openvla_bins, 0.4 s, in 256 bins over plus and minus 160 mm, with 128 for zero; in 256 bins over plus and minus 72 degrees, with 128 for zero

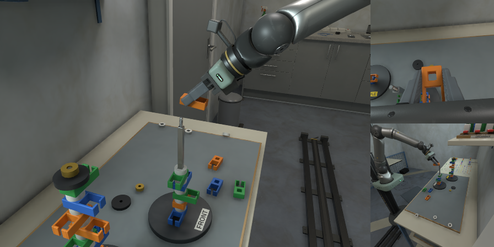R 12 -63 631, -70 49 52, 32 -43 84, 31. Base. Camera 566, 2 -89 -46

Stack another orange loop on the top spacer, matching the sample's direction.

116 147 82 124 133 119 49 128 128 128
